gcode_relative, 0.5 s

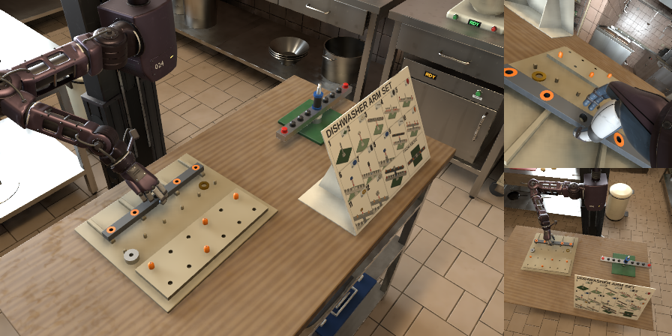R 357 -365 46, 6 22 -97, 99 -15 3, 40, tips 12 13 105, 20 65 105, 5 66 105, -8 34 56, -18 33 50. Base. Camera 987 -953 913, -36 64 -68, 86 51 1

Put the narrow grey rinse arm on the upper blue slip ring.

G91 G1 X0.9 Y0.3 Z-6.0 A0.0 B0.0 C0.0 S40.2
